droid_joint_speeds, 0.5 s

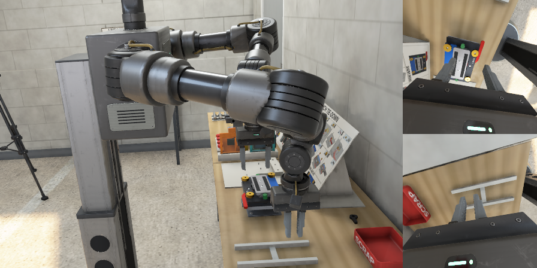R joints 86 39 -116 112 -65 -13 71, 440 -279 96, 0 0 -100, -100 0 0, 18. L joints 97 -7 -110 108 -68 0 -65, 380 -28 176, 0 0 -100, -100 -1 0, 64. Torso joints 856. Base. Camera 232 -1069 637, -1 95 -32, 100 -1 -6

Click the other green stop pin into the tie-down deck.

[-0.01, 0.01, 0.00, 0.00, 0.01, -0.01, -0.01, 0.84, 0.03, -0.06, 0.04, -0.02, -0.03, 0.04, 0.05, 0.42, 0.004, 0.000, 0.000, 0.000]
